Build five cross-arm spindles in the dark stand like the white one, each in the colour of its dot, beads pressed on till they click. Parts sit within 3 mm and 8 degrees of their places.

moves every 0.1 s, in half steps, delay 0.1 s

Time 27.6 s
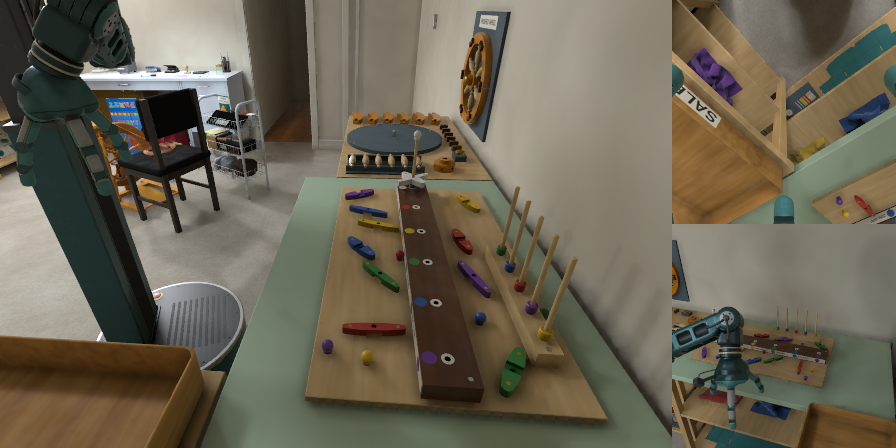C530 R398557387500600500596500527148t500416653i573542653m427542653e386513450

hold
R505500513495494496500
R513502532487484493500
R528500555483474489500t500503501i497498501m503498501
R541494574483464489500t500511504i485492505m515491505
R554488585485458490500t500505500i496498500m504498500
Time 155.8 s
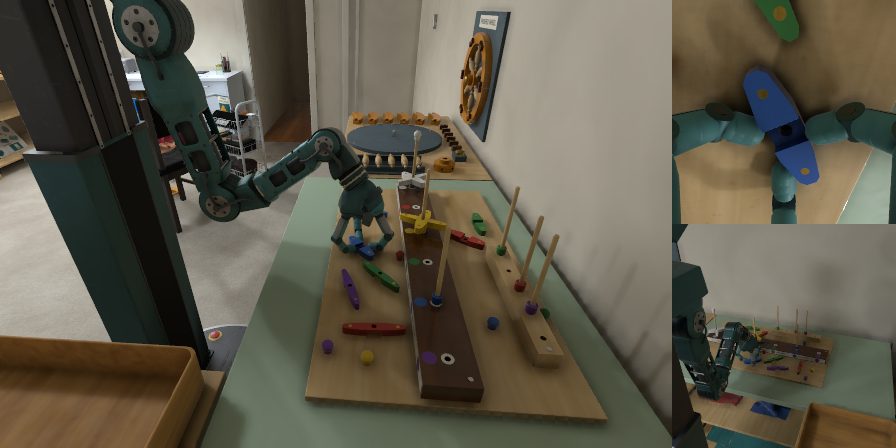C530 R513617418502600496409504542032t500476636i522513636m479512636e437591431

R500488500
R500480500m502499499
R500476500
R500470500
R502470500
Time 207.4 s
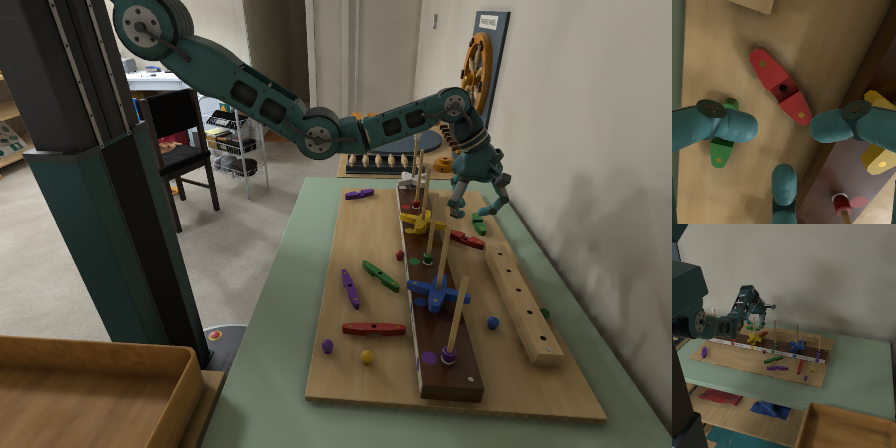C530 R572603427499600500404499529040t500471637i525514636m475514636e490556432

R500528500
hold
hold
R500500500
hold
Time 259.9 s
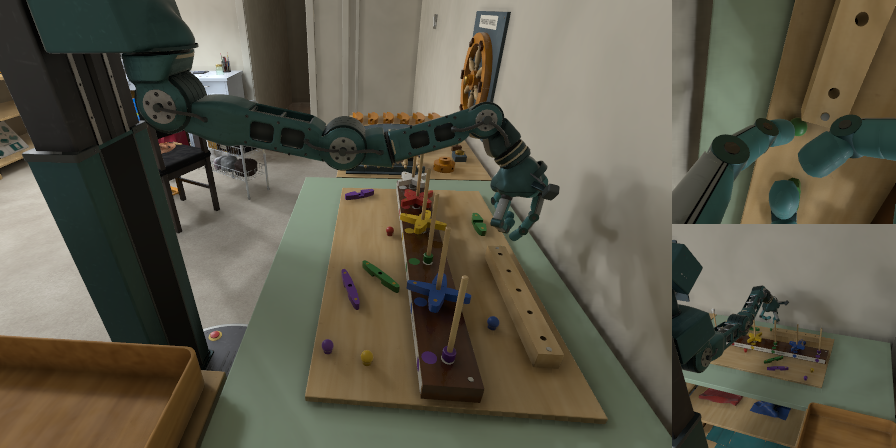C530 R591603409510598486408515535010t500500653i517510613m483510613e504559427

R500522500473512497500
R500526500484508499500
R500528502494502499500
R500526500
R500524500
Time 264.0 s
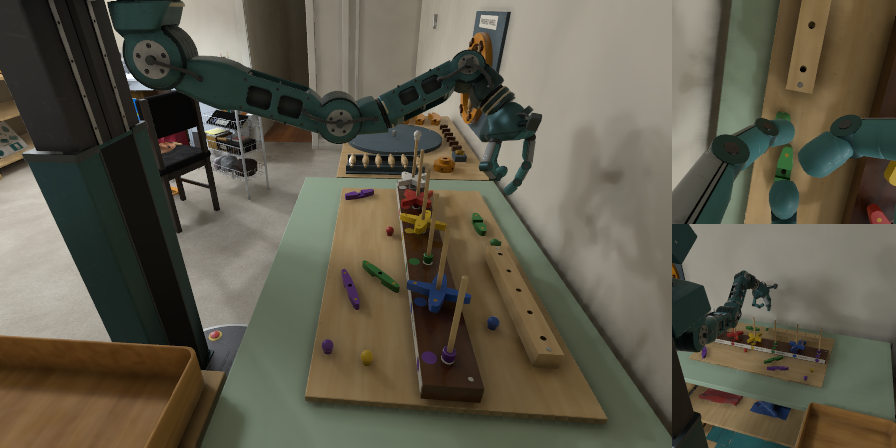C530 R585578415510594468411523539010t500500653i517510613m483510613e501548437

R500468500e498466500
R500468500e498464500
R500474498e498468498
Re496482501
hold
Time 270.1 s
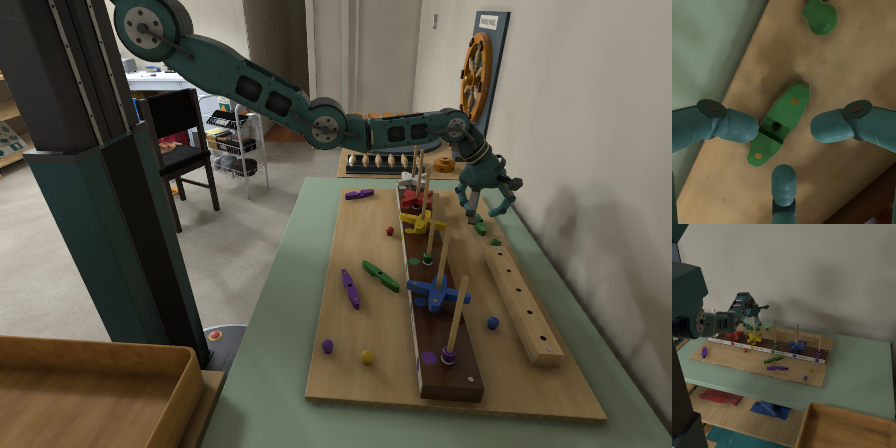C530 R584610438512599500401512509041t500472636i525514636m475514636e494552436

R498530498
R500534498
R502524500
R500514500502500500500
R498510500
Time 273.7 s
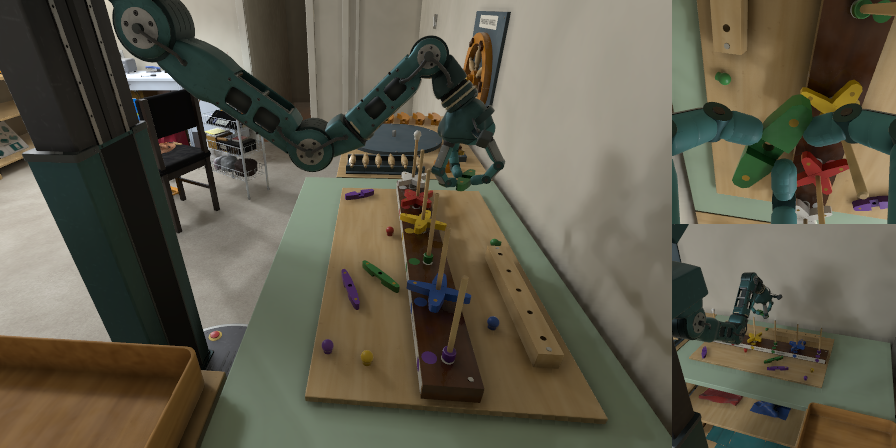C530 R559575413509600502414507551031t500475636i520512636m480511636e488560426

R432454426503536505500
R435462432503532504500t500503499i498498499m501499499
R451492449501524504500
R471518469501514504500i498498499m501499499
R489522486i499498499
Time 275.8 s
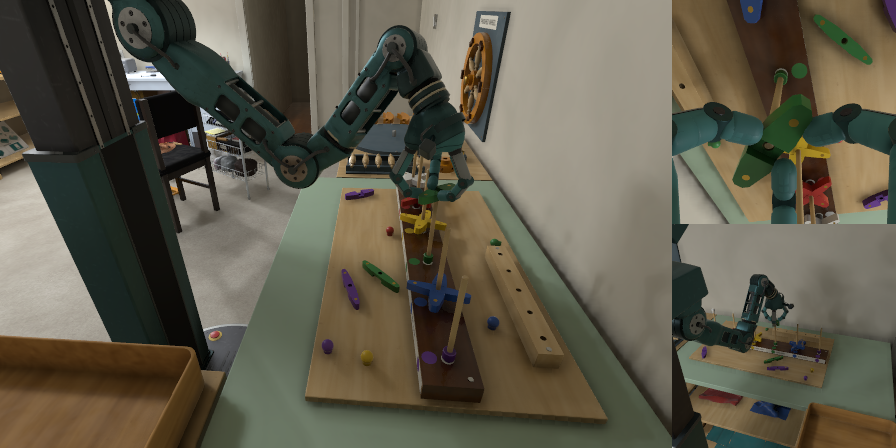C530 R541573394506600502435503576030t500475636i520512636m480511636e482564417

R500532500505500497500i499497499m500498499
R500556498508500498500i499497499m501498500
R500564498506500499500i499497499m501498500
R500556500505500497500i499497499m500498500
R498544500i499497499m500498499
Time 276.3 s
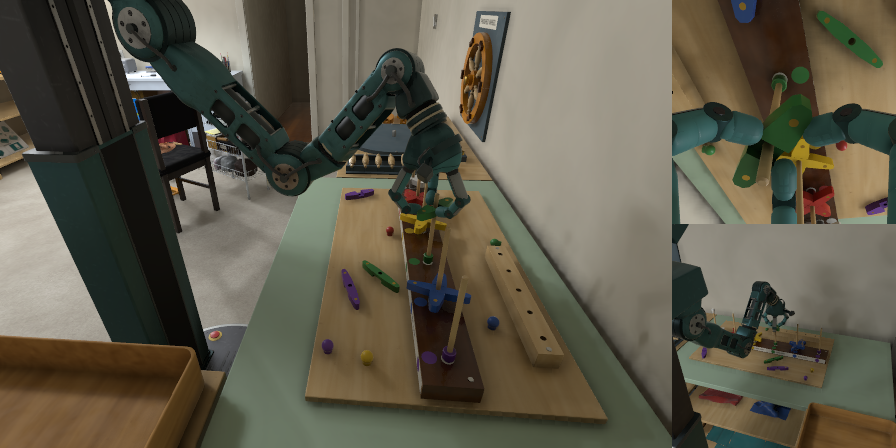C530 R541583394507600506434500576030t500475636i520512636m480511636e478569417

R498528500505500497500i499497499m500498499
R500514498515500493500i499497499m500498499
R500504498524500487500i499497499m500498499
R499500496527500484500i499497499m500498499
R498500498528500486500i499497499m500498500
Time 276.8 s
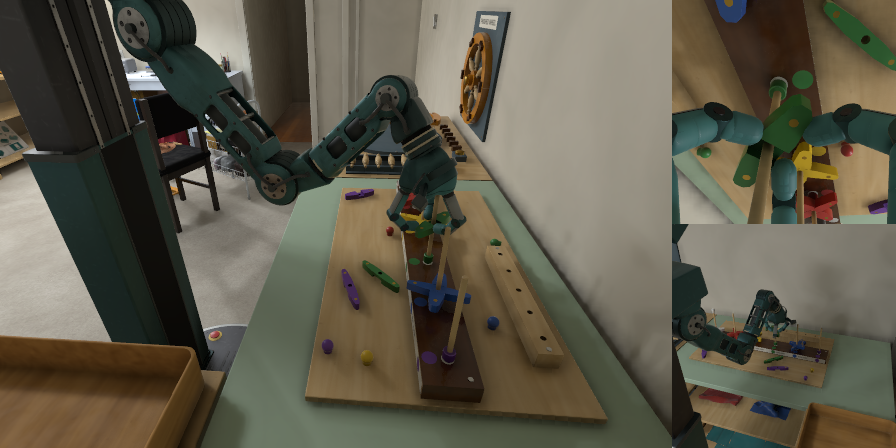C530 R541589394513598516434496575030t500475636i520512636m480511636e473573414

R498500498528500486500t500503498i499497499m500499500
R500500498526500488500i499498499m500499500
R500500500515500493500t500503499i499498499m501499499
R500500500502500500500t500501500
R500500502489500504500
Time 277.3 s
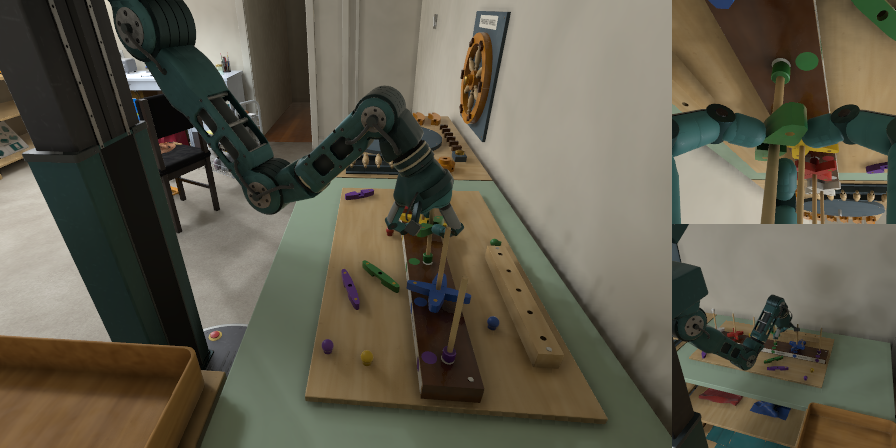C530 R541589394523590537434487574028t500477635i519511635m481511635e469574409

R500504502481500508500
R500518502485500507500t500502500i498499500m501499500
R500532500
R500542500
R500544502
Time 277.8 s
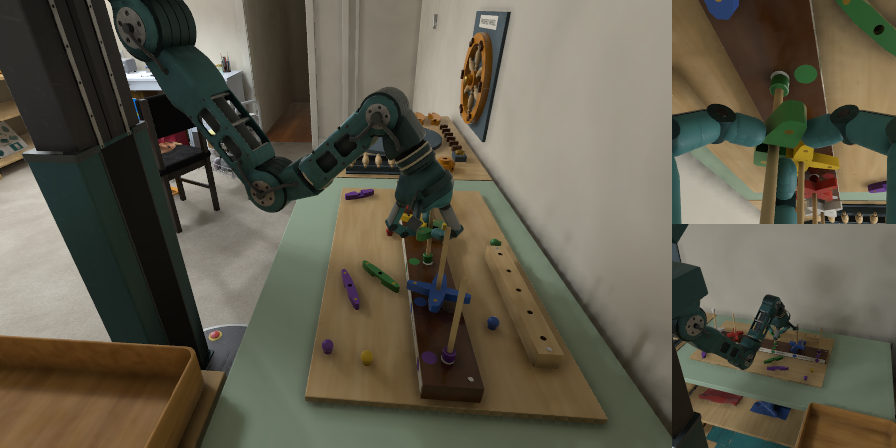C530 R541592394519594528434491575027t500477636i518511636m482510635e469575412

R500542502
R498540502
R500530502i499500500
R500522502t500501499
Rt500501500
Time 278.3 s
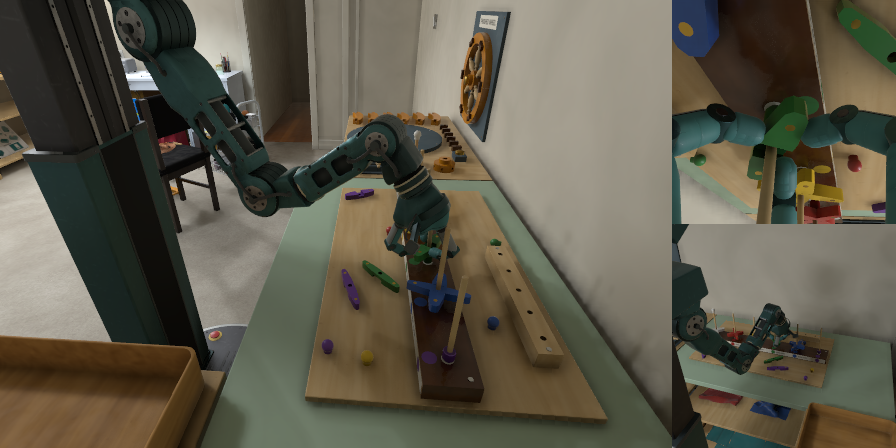C530 R541602394519594528434491575026t500477636i518511636m482510635e465578413

Rt500499500i501500500m499500500
Rt500498500i501501500m498501500
Rt500498500i502501500m497502500
Rt500497500i503502500m497502500
Rt500496500i505503500m495503501
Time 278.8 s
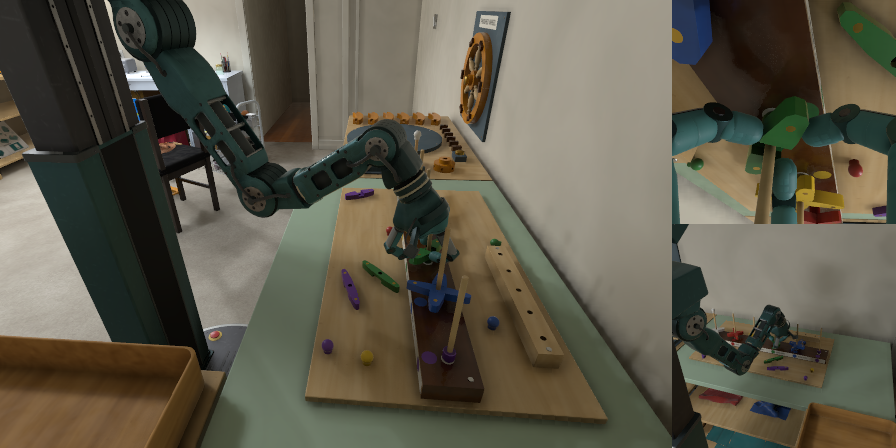C530 R541604394519594528434491575030t500475636i520511636m481511635e464578414

Rt500497500
hold
Rm498501501
hold
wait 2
R496472501498506502500t500505500i497498500m503498500
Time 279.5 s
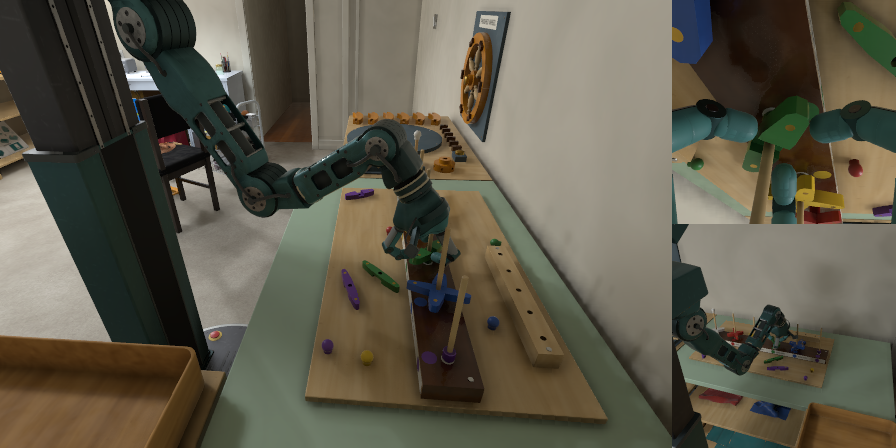C530 R541604394519594528434491575040t500471637i524514636m476514636e465578414

R490448500495512505500t500503499i498499499m502499499
R474454503489520506500t500503498i496498498m504498498
R458478507484528510500t500502500i497498500m503499500
R451500508482532512500t500501500i498499500m502499500
R452512506482534512500t500500501i500500501m500500501
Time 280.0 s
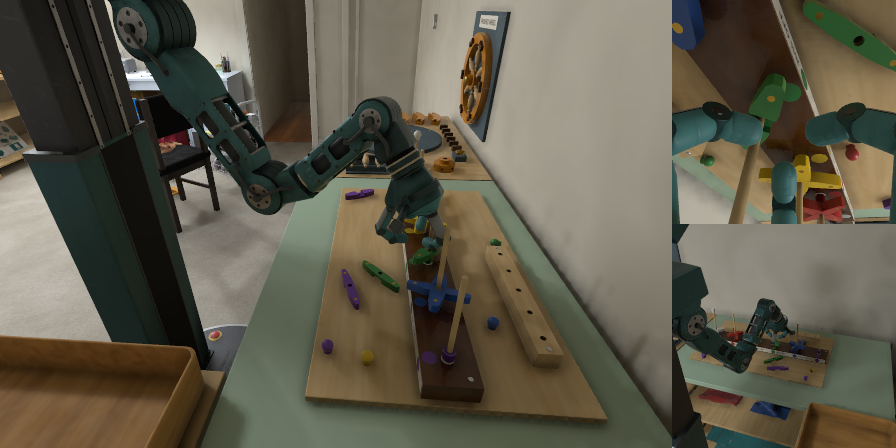C530 R536596395518596519445494584032t500475635i521512635m479512635e466578416

R452520504484534510500i499500500m501500500
R454520505483532508500t500502499i497498499m503498499
R454522505481532508500t500501500i499500500m501500500
R452522506481532506500t500503499i497498499m503498499
R452524506485530505500t500500501i501501501m499501501
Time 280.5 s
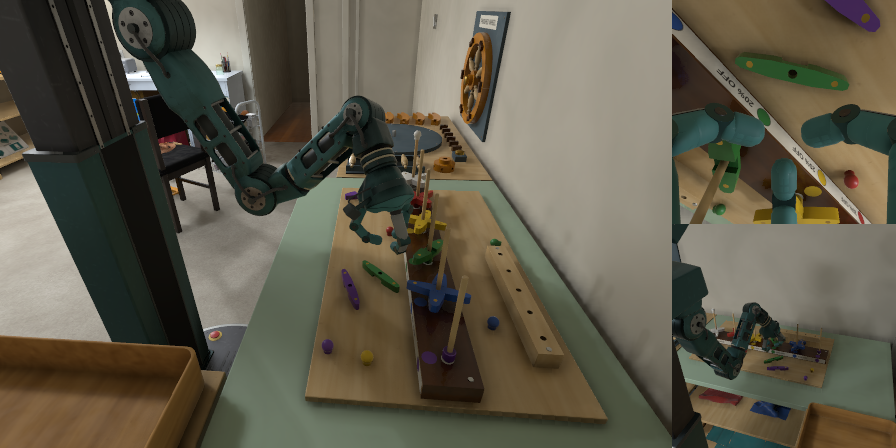C530 R524600395514599498473505596028t500477636i519511635m481511635e459583424

R458520505486526503500
R474512501492516502500
hold
hold
hold
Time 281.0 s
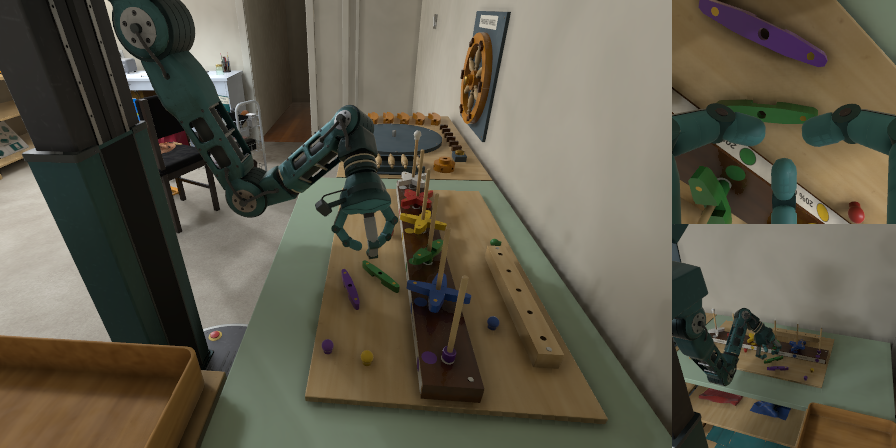C530 R515604396510599487491514599029t500477636i520511636m480511636e453586428

hold
R500524500
R498546500
R498548500
R500536500500500500500
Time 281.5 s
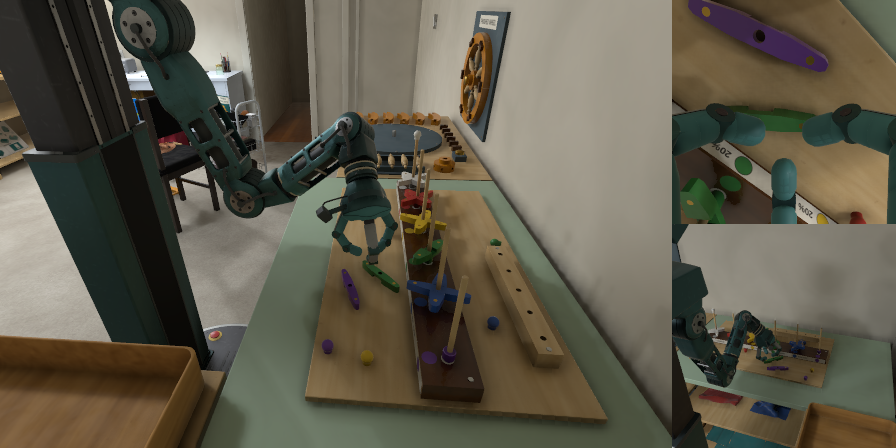C530 R515609396510599487490514599029t500477636i520511636m480511636e451587428

R500528500
R500524500
R500518502
R500512500
R500506500
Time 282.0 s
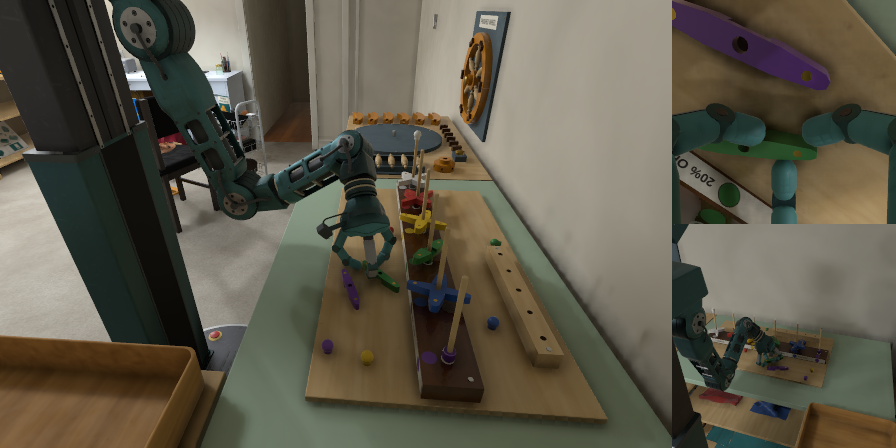C530 R515616396510599487490514599029t500477636i520511636m480511636e448588428

hold
hold
Rt500505500i496498500m504498500
hold
Rt500505500m504498500
Rt500504500i496498500m504498500
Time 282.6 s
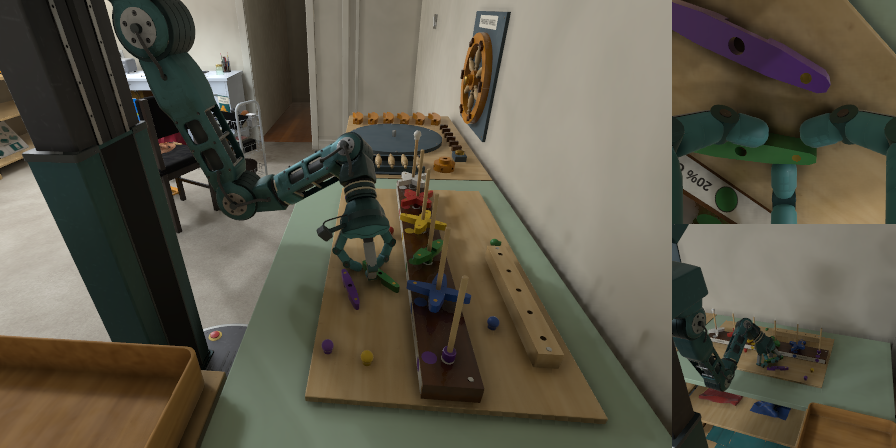C530 R515617396510599487490514599024t500480636i518510636m482510636e448588428

Rt500498500i496498500m499500500
Rt500499500i499500500m501500500
Rt500501498i498499498m503498497
Rt500503498m505497497
R500498500i498499498
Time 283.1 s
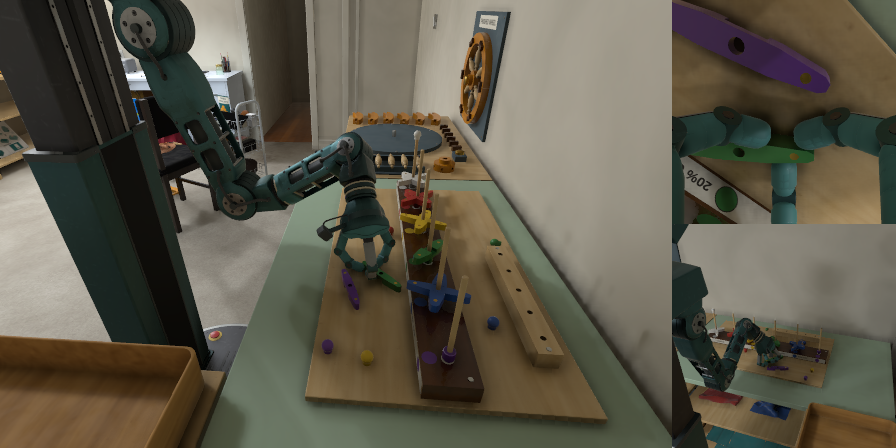C530 R515617396510599487490514599020t500481636i515508636m483510637e448588428

R500492500
R500484500
R500476500
R500472500
R502470500
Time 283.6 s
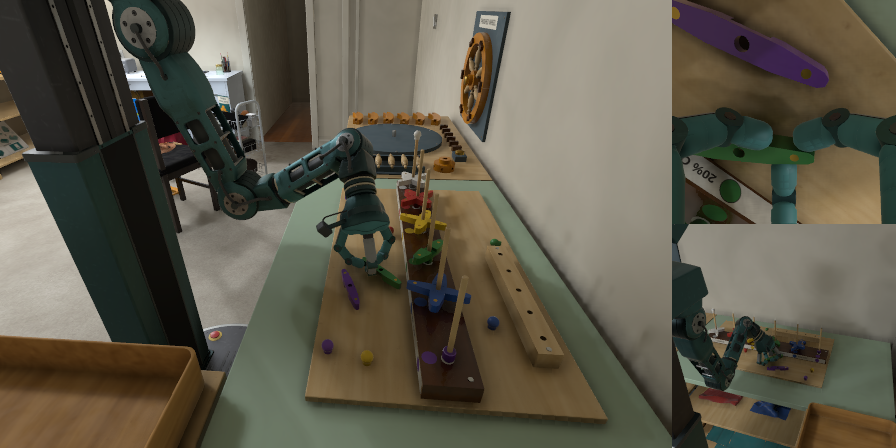C530 R515614396510599487490514599019t500482636i514508635m484509636e449588428

R502476500
R500488500500500502500
hold
hold
R500476500
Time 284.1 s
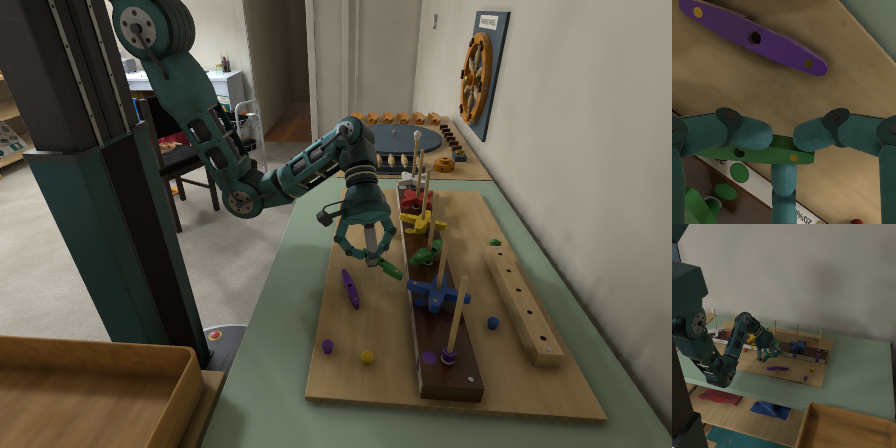C530 R515609396509599487490514599019t500482636i514508635m484509636e451587428

R502448500500498500500
R508424500500496500500
R513414501500494500500
R523408503500490498500
R533410503500488498500
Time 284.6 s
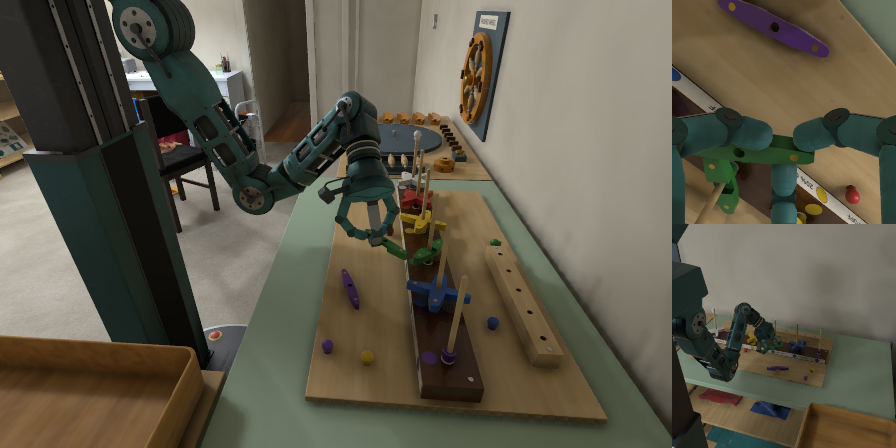C530 R517595396510599487488514598019t500482636i514508635m484509636e459584427

R546416505499488496500
R557422507497488496500
R563436507500488498500
R565450507500488502500
R552470506501492504500
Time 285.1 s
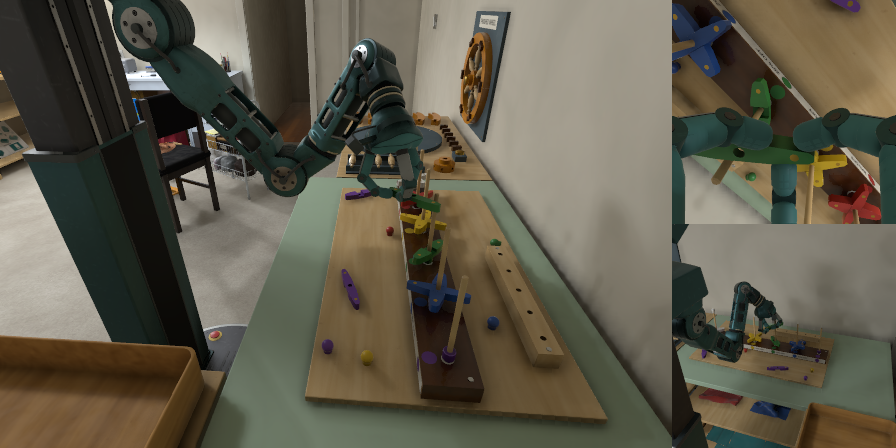C530 R529575398513598487478516596019t500482636i514508635m484509636e476572426

R537486502500494502500
R518496500
hold
hold
hold
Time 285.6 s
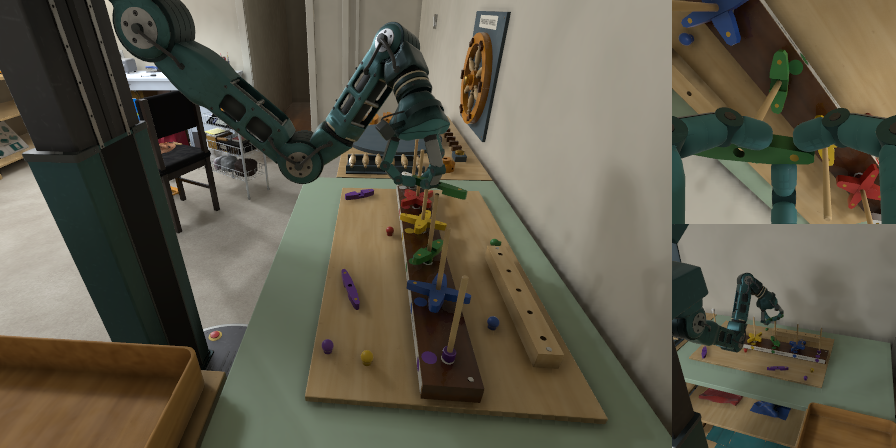C530 R537570398512599488473515595019t500482636i514508635m484509636e483566426

hold
R500504500
R500508500
R500512500
R500512500
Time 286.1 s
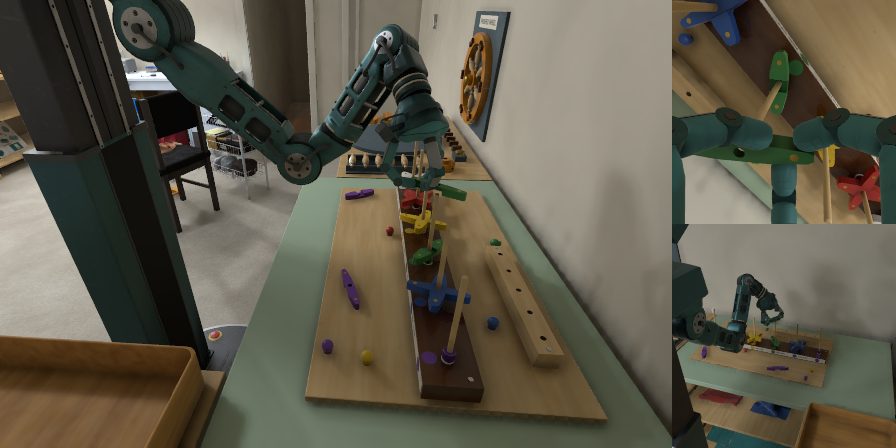C530 R537571398512599488473515595019t500482636i514508635m484509636e482566426

R500512500i499500500m505498498
R500512500
R500512500
R500510500
R500506500502500500500
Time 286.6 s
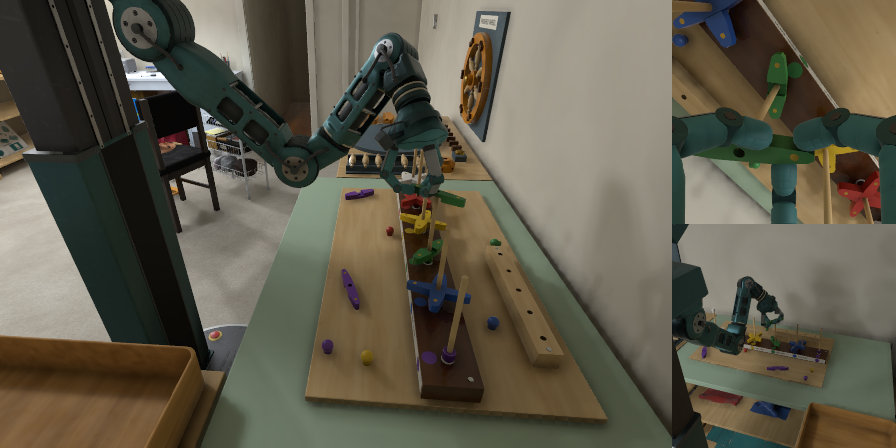C530 R537575398512599488473515595019t500482636i514508636m484509636e480568426

hold
hold
R500524502498506500500
R503550504498510500500
R503560504498512500500
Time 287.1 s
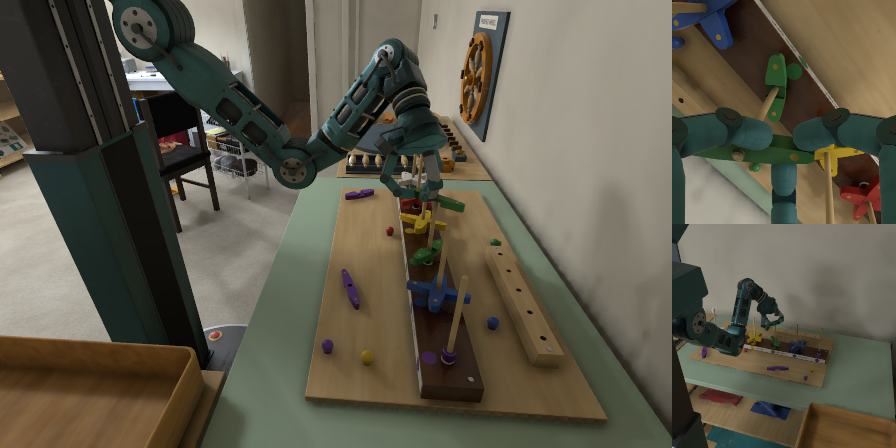C530 R537578398512599488475514596019t500482636i514508636m484509636e479569426

R503552504498512498500
R501542504498510498500
R500532502498506500500
R500530500
R500536500
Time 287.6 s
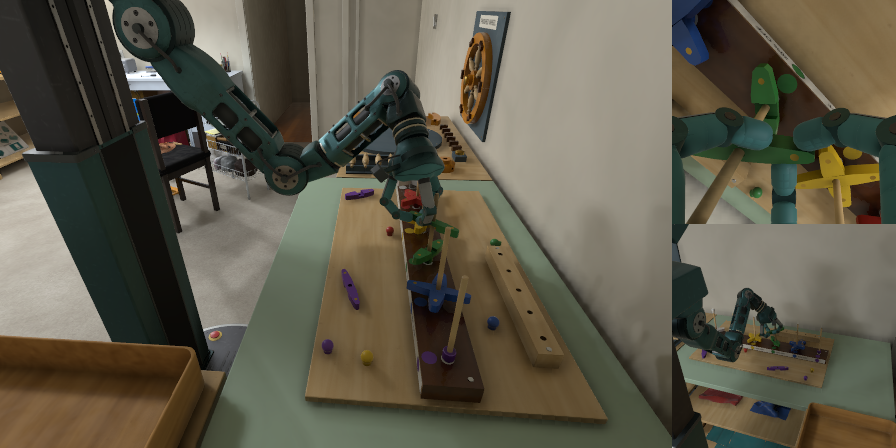C530 R538590399511598486483516597019t500482636i514508636m484509636e475573428

R500540500
R498542500
R500534500
R500526500
Ri498500500m505498497
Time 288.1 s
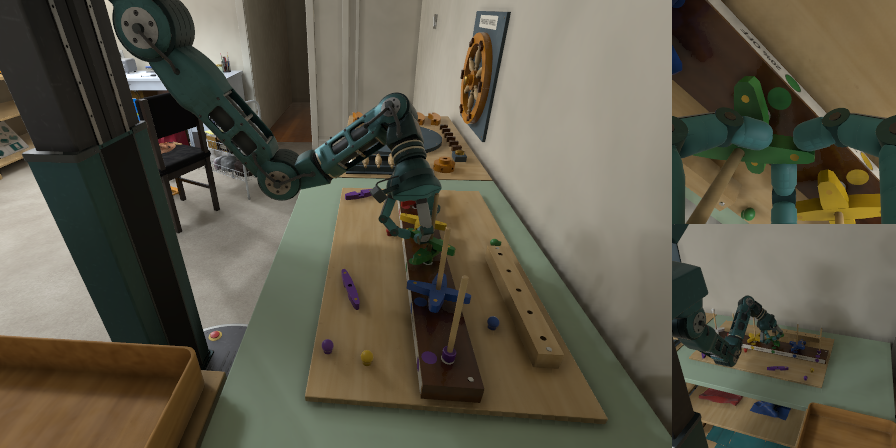C530 R538600399511598486483516597019t500482636i514508636m484509636e471576428

hold
R500500500
hold
R500500500500502500500
R500504502500506500500
R502508502500508500500
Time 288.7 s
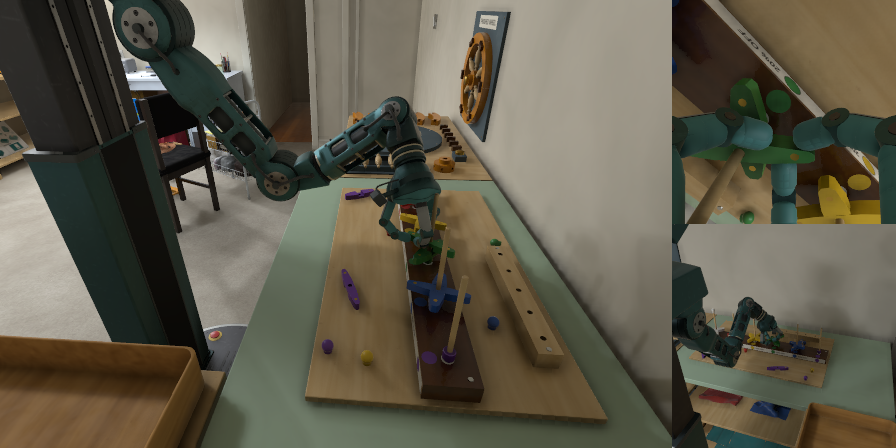C530 R538601399511598486484516597019t500482636i514508636m484509636e470577428

R500512502
R500510500
R500508500
R500506500
R500506500
